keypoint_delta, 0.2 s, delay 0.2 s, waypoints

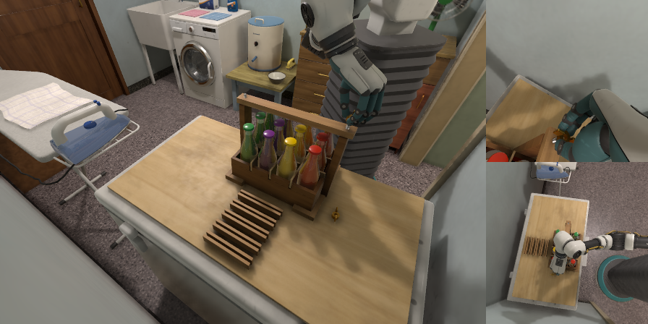R 233 294 442, 0 100 1, 76 0 -65, 11, tips 15 33 124, 21 58 125, 5 60 125, -13 53 122, -28 56 109. Base. Camera 1425, -2 70 71, 100 3 0

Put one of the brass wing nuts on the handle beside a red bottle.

R500518501508500491492500505t499510497i500494498m500495498r500500500l500501500 B500500500
